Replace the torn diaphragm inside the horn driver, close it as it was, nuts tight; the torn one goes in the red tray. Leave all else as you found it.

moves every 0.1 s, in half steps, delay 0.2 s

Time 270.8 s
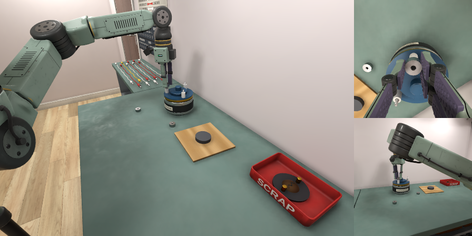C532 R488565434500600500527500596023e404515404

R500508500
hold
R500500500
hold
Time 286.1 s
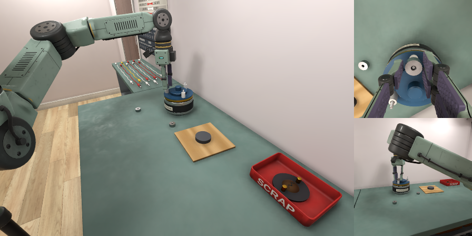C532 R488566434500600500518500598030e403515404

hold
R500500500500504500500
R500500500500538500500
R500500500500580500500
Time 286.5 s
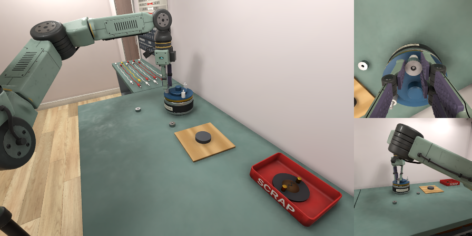C532 R488566434500600500519500598023e403515404

R500500500500606500500
R500500500500612500500
R500498500500614500500
R500498500500614500500
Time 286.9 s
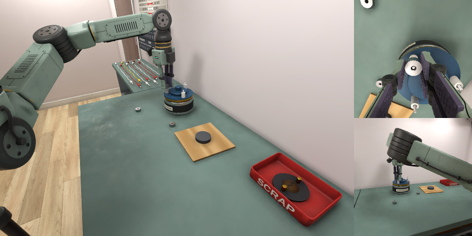C532 R488566434500600500570500571023e403518405

R501498498500614500500
R501498498500616500500
R501498498500614500500
R501498498499612502500e504526508
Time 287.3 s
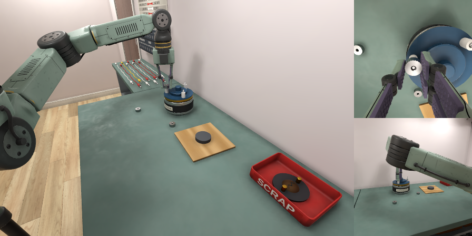C532 R488567434500600501600500495023e403522407

R501498498499614502500
R501498498498614499500
R501498498498612499500e495492497
R499498497500612500500
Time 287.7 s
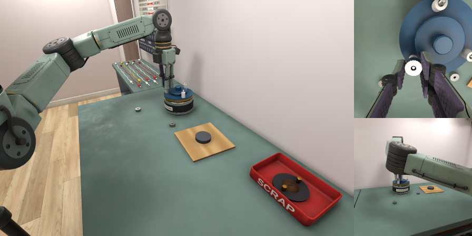C532 R488567434500600500563500422023e404527408

R499498497500614500500
R499498497500616500500
R499498497499612502500e498490496
R499498497499614502500
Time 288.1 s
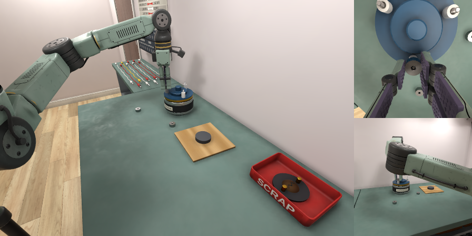C532 R488567434500600500486500401023e404527408

R499498497500616500500
R499498497500614500500
R498498499500612500500e499488497
R498498499500614500500
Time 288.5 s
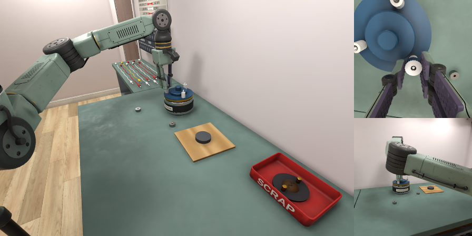C532 R488567434501600500417500444023e404528408

R498498499500616500500
R498498499502616501500
R498498499502614501500e499490497
R498498499500612500500e499482494
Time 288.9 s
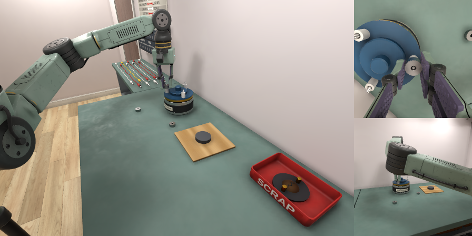C532 R488567434501600500403501524023e404528408

R498498499499578502500
R500498500501532503500
hold
hold
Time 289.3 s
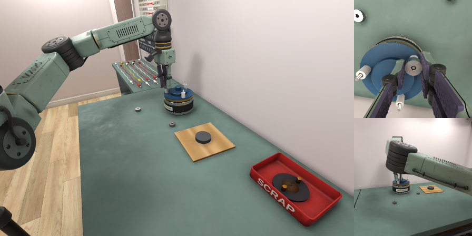C532 R488567434500600500436501577023e404527408

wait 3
R497496501
hold
hold
R500496500500500500510
R500498500500500500507
hold
hold
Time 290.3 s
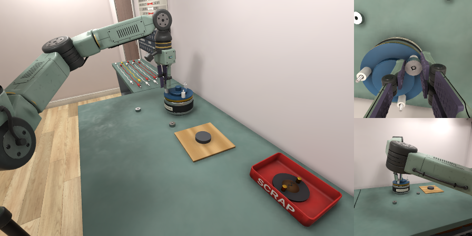C532 R488567434500600500438500579023e404526408

R500502500500482500500
R500500500500440500500
R500500500500404500500
R500500500500390500500
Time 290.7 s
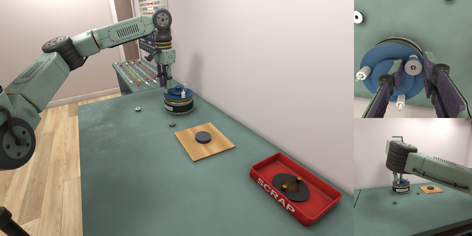C532 R488566434500600500435500576030e404526408

R500500500500388500500
R498500499500388500500
R500500500501386498500
R499498502501386498500
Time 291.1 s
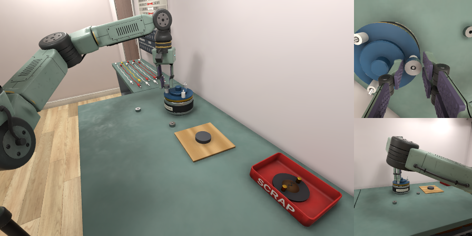C532 R488566434500600500400500510030e404523407

R500500500500386500500
R500500500500388500500
R500500500500386500500e501486496
R499500502500386500500e498496499
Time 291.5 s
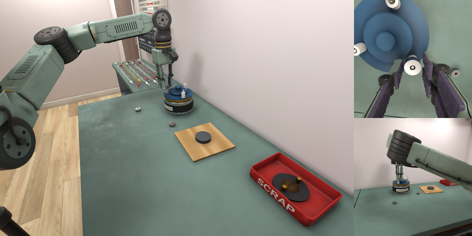C532 R488566434500600500426500433030e403519405

R500500500498386499500
R500500500500386500500e499506502
R500498500500386500500
R501500498500386500500e498498499
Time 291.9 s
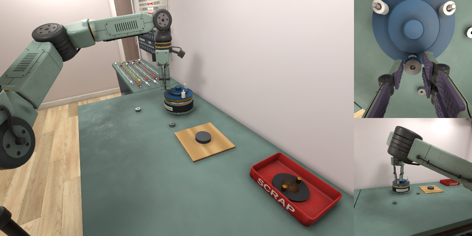C532 R488566434500600500490500401030e403516404

R500500500500386500500e499504502
R500500500500386500500
R500500500500386500500e502492497
R500498500500384500500e502502501
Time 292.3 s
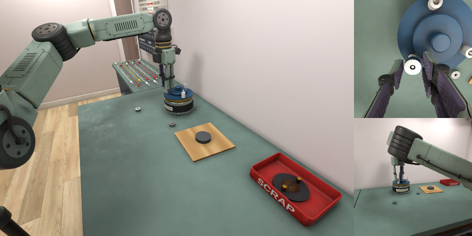C532 R488566434500600500574500433030e403517405

R500500500500388500500
R500502500500388500500e499502502
R498500499500388500500e498508503
R500500500500386500500
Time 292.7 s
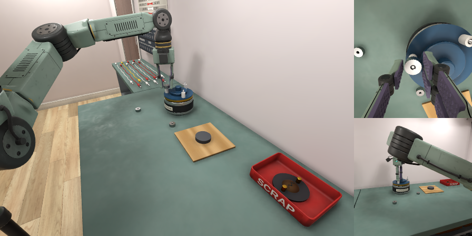C532 R488566434500600500600500500030e403516404

R500500500500386500500e500500500
R501498498500384500500e500502500
R500502500500402500500
R499500502500446500500
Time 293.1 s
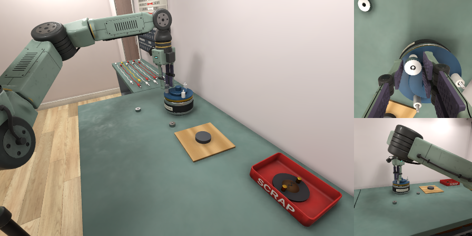C532 R488566434500600500567500574030e403516404

R500498500500484500500
hold
R500500500500500500488
hold
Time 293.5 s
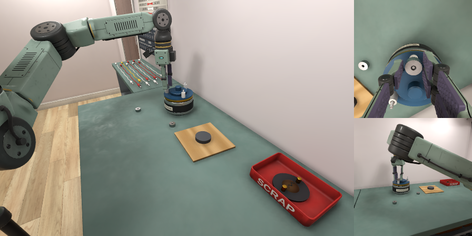C532 R488566434500600500518500598030e403516404

hold
hold
hold
hold
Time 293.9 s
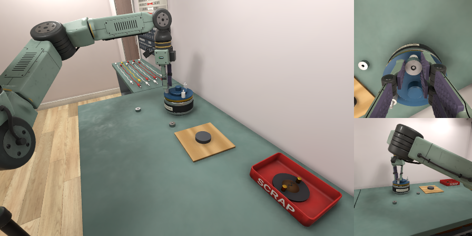C532 R488566434500600500518500598023e403516404

R500500500500518500500
R500500500500560500500
R500500500500596500500
R500500500500612500500
